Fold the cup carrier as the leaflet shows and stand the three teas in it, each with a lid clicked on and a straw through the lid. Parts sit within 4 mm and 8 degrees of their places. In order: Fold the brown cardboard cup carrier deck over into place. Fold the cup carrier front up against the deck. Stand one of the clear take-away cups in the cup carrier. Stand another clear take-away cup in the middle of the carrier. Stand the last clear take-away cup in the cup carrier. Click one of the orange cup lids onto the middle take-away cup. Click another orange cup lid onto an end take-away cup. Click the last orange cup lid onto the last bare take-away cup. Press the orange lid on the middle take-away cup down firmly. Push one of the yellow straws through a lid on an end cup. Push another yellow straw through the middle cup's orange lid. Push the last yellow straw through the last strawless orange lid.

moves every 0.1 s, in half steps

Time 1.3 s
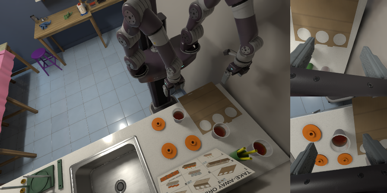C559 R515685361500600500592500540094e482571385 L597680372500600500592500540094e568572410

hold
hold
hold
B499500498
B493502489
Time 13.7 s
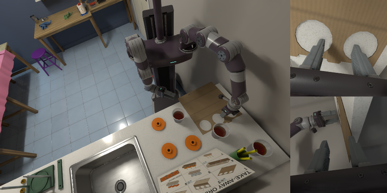C559 R520745385589506455495600503041e472675398 L603748343500600500589500545055e583637383

R529540515494498489500 L497514503
R532524512 L497510503
R535512509498502499500 L499510502
R537504506 L499510502
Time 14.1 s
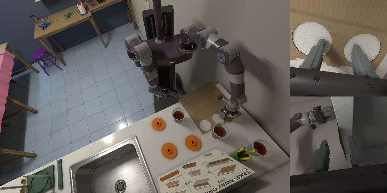C559 R527751387589500455500600500041e480684404 L603751344500600500589500545055e583639383

R537502506 L497510503
R530500505 L497506503
R513498503500500500500
R500498503
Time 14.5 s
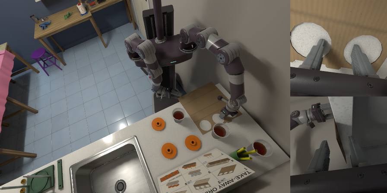C559 R533752388589500455500600500041e486684407 L603752344500600500589500545055e583640382

L497502503
R499500502500500500460 L497502503500500500460
L497502503500500500460
L497502503500500500460
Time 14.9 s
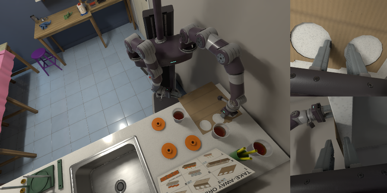C559 R533752388589500455500600500008e486684407 L603752344500600500589500545031e583640382

L497502503500500500490
L497502503500500500490
L497502503500500500490
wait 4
L497488503488500495500
